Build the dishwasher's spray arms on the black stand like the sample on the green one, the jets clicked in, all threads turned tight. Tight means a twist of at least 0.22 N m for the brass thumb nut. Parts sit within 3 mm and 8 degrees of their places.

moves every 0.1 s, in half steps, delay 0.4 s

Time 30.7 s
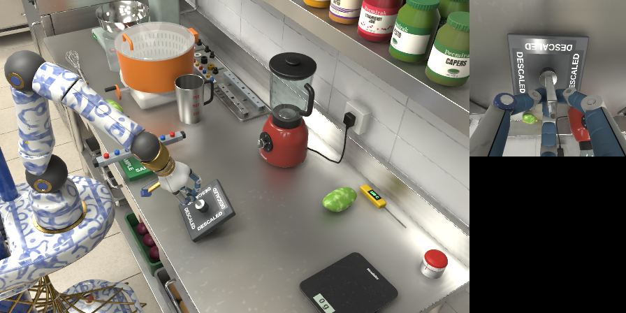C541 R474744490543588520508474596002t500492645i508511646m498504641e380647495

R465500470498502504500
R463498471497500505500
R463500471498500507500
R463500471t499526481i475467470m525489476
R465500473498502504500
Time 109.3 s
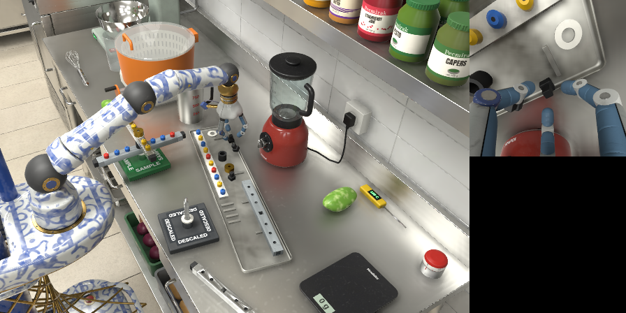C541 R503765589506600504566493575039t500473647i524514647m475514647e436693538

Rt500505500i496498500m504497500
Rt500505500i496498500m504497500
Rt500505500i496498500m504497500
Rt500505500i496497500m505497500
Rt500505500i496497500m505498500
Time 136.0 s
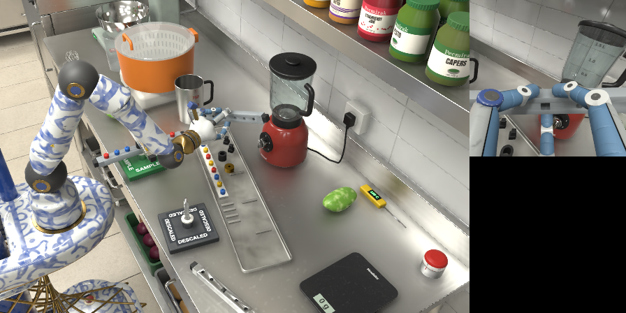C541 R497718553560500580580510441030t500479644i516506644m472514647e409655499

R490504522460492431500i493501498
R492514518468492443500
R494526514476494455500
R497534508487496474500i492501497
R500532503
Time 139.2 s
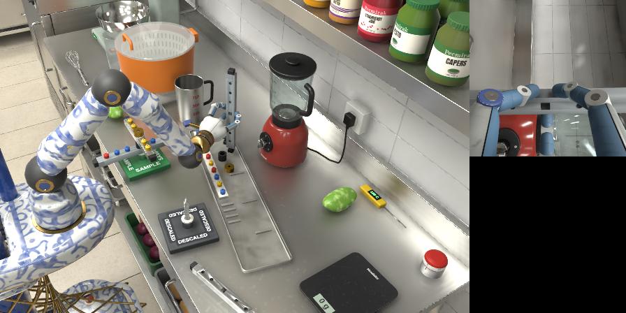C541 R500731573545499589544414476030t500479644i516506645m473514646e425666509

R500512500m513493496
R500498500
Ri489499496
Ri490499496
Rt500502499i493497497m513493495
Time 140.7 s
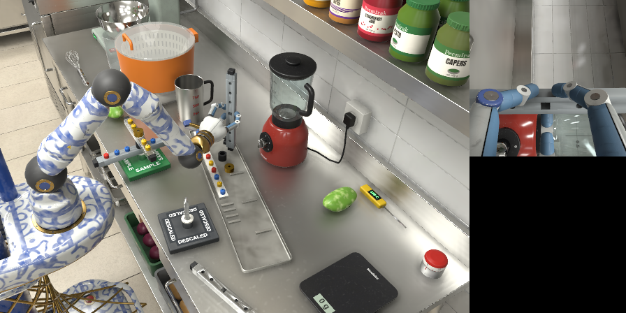C541 R500730573545499589545414476030t500478644i516506645m473514646e425666509

hold
Ri493501497
hold
R499490499
R497470494497500500500
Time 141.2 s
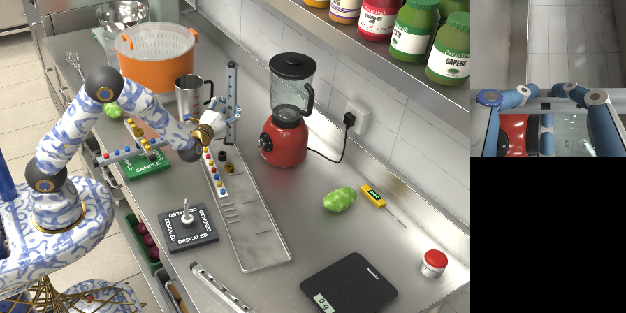C541 R500725573545499589545414476030t500478644i516505645m473514646e421663508

R493456477487500498500
R482460447469500498500
R472476415452500497500
R465492395442498498500
R462506386436494498500
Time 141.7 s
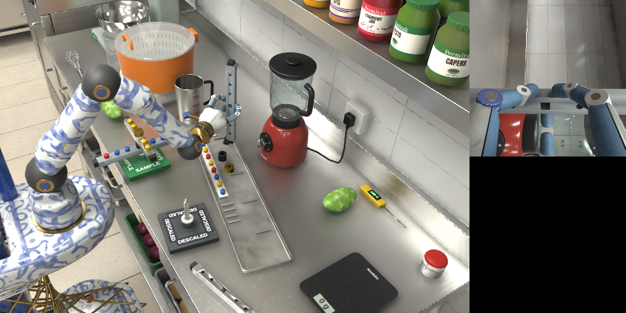C541 R500721573545500589545413478030t500478644i516506644m473514646e419662507

R463512383435490499500i492502498
R461514385433486501500
R461514385435484502500
R463516383435482502500i493499497m513494496
R464516385435480505500
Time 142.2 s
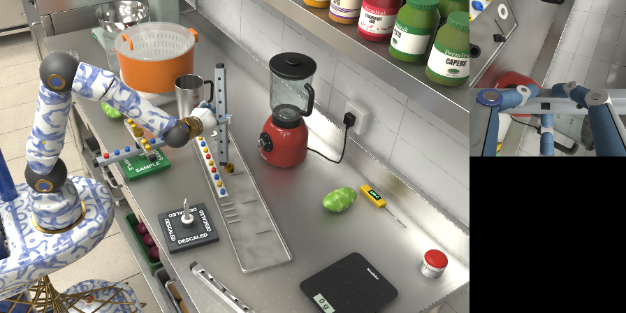C541 R491720549543539581543412520030t500478644i516506644m473514646e398651501

R462516386436478509500
R462516386438476512500
R465516389440474514500
R467520398445476514500i492501498
R469524412452478516500
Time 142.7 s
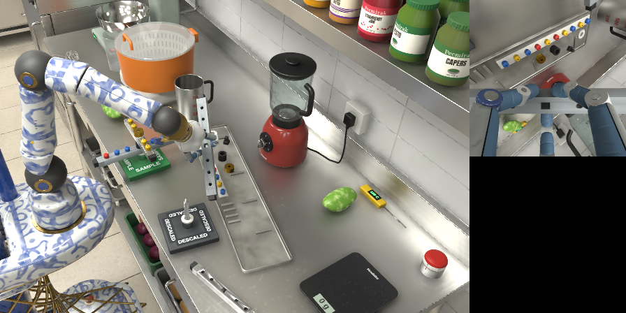C541 R480725519531579553538439569030t500478644i516505644m473514647e386648497

R474526426460480515500
R479526441468484512500i492501497
R487522458478488509500
R490516474485492508500
R495508488
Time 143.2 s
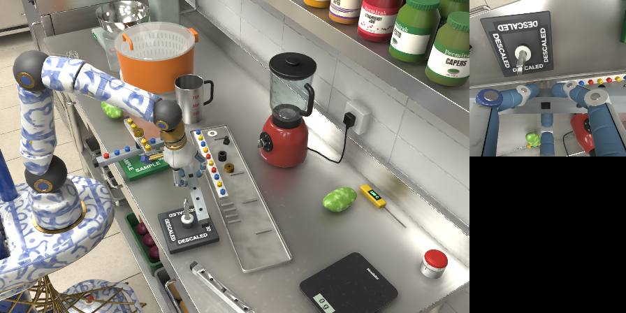C541 R470730492513598516526482595030t500478644i516505645m473514647e385648497

hold
R500500500
Rm512493495
hold
hold
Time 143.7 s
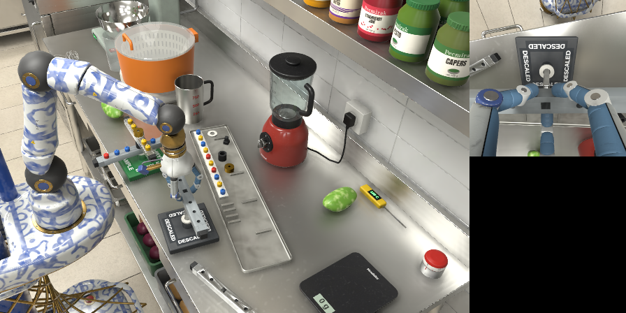C541 R467735483506600502519497598030t500478644i516505644m473514647e388648497

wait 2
R500502500499500499500
R500506503497502497500
R500508503i492502497
R500508500
R500510500
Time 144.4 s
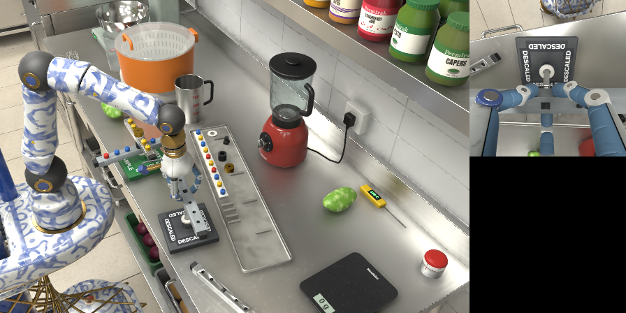C541 R467735484506600502519497598030t500478644i516505644m473514647e388648497

R500510500
R500510500
R499508499
R499508499
R500508500
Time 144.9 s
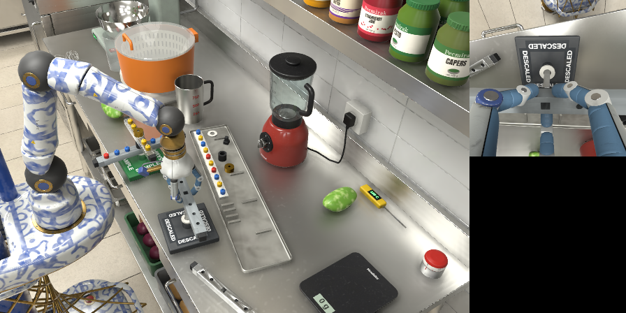C541 R467737484507600501520498598030t500478644i516506644m473514647e388648497

R500510500
R500510500
R500510500
R500508500
R500506500
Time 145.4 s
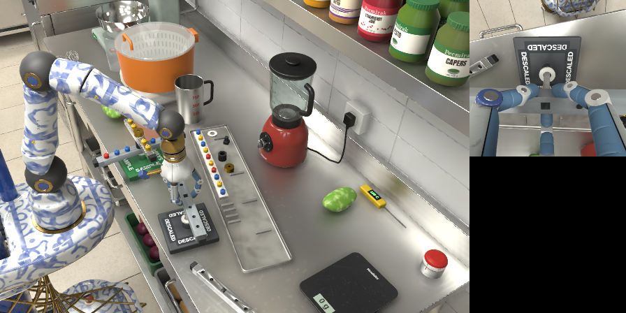C541 R467740484507600501520498598030t500478644i516506644m473514647e389648497

hold
hold
hold
R500516500
R500536500500498500500
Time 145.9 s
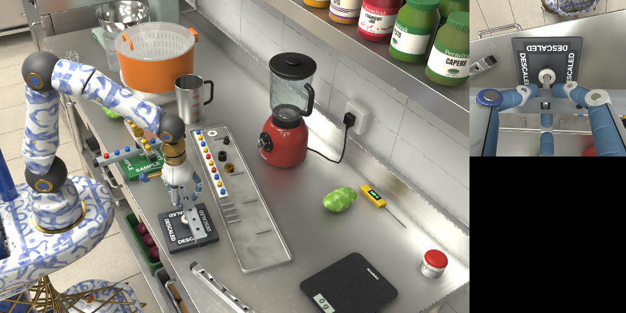C541 R467742484507600501520498598030t500478644i516506644m473514647e390648497

R500546500i493501498
R500544500i493499497m513494495
R499544501
R500542500
R500530500i492500498m512494496
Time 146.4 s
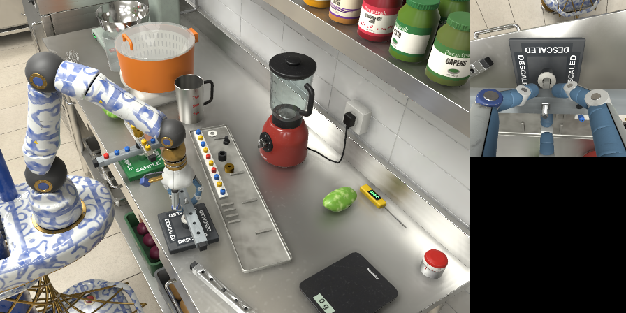C541 R467747484507600501519498598030t500478644i516506644m473514647e391649498

R500516500
Ri492501498
Ri492501497
R500500500
hold
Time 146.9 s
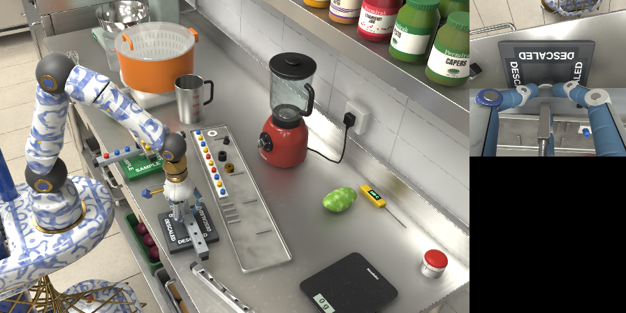C541 R467757484507600501519498598030t500478644i516505644m473514646e397650498

hold
Rt500502499i494500498m509495497
Rt500501500i498500499m503498499
Rt500499500i501500500m499500500
Rt500499500i501501500m499501500
Rt500498500i502502500m499501500
Rt500497500i502502500m498501500
Rt500493501i507506501m495503500
Rt500489501i512510502m495504500
Ri511510502m497503500
Rt500494501m500501500
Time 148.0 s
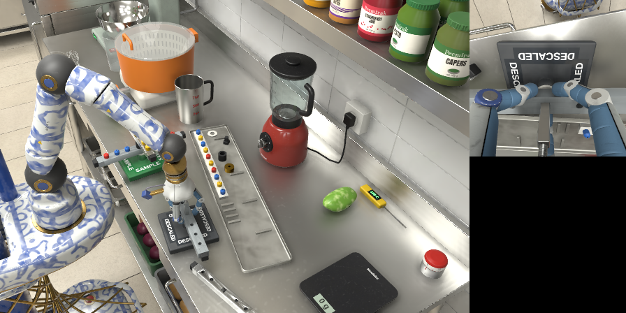C541 R467758484507600501519498598033t500477645i518505644m471515647e397650498

R500496500i504504501m502499500
R500474500m502499500
R500446500
R500416500
R501400507
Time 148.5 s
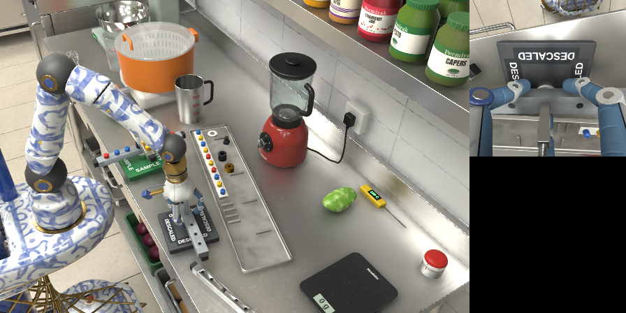C541 R467758484507600501519498598054t500465646i529516646m467519647e397650498

R512406540
R527430578500502503500
R539476610
R541518624500502503500
R541544630500500503500
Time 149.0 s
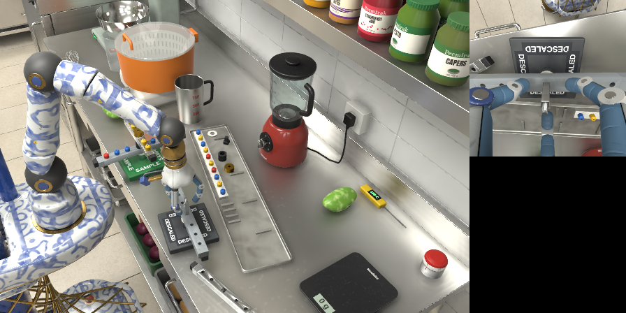C541 R467742484507600501519498598055t500464646i531517647m469518647e390648497

R541550630501500504500
R542552628
R541554627501502501500
R540554628
R540552625501502501500
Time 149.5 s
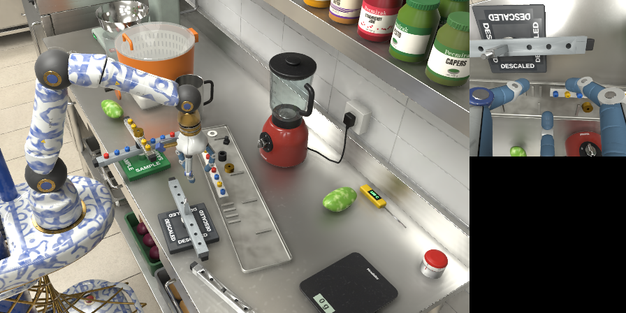C541 R476738510505600500520499598055t500464646i531517647m469518647e397651504

R537550617
R535546605501500501500
R530540591
R524538575
R514536546501502499500
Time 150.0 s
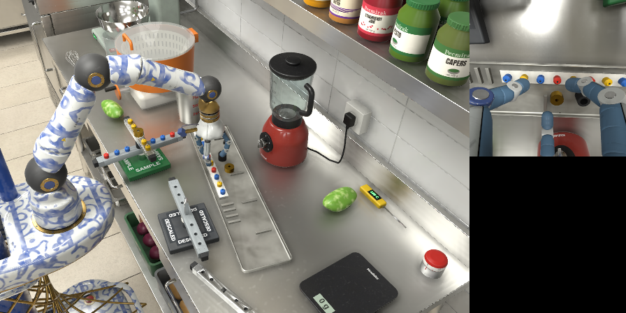C541 R488751543501600499521500598055t500464646i531517647m469518647e415661518

R507532520
R503520503
R500508500
hold
hold
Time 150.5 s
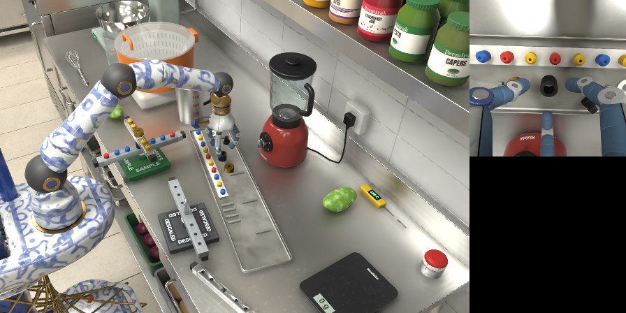C541 R495761564500600499522501598055t500464646i531517647m469518647e426675530

R503514497t500502500i497499500m503499500
R502526496t500504500i495498500m505498500
R502526496
R501518499t500504501i495497500m505497500
Rt500504501i495497500m505497500
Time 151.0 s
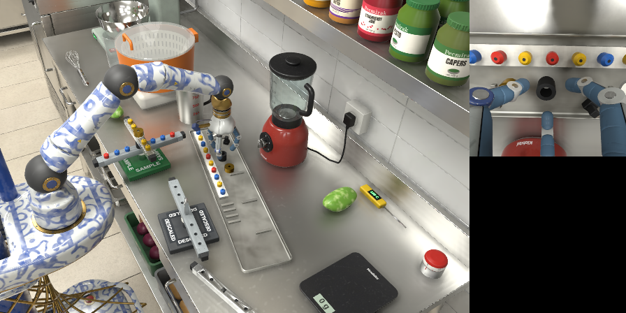C541 R495764565501600500522500598055t500464646i531517647m469518647e426676531

Rt500505500i495497500m505497500
Rt500506500i495497500m505497500
Rt500506500i495497500m505497500
Rt500505500i495497500m505497500
Rt500506500i495497500m505497500
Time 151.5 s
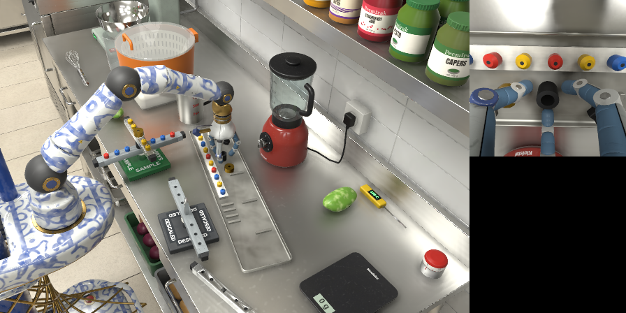C541 R496769564500600500522500598042t500470647i525514647m475515647e428677531

Rt500506500i495497500m505497500
Rt500501499i499499499m501499499
Rt500506497i492495496m508495496
Rt500512494i485491491m515491491
R500492500t500516492i480489488m520489488
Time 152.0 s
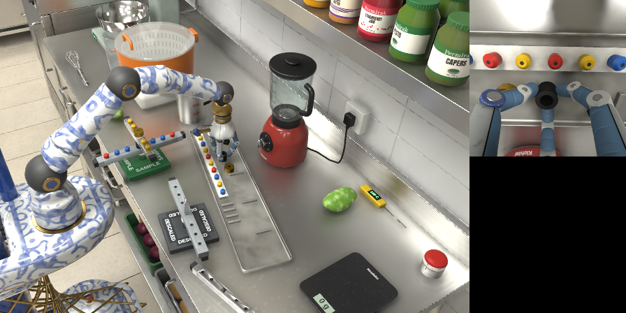C541 R496769564501600500522500598027t500478647i518510647m482511647e428677531

R500480500i481489489m519489489
R499460499t500515493m518489490
R497446494m517489490
R489440467
R481444434
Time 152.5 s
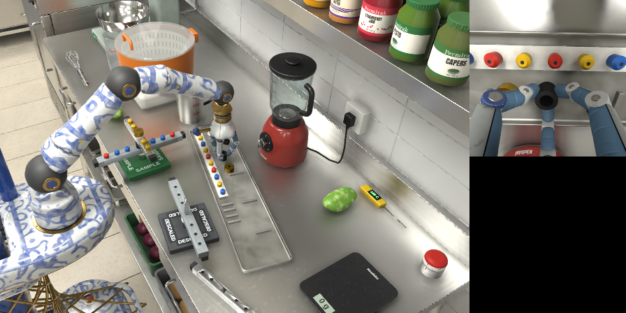C541 R496768564501600500522500598022t500480646i516509646m484510646e428677531

R473448404
R467452388500500503500
R464456379
R462456376
R462456376
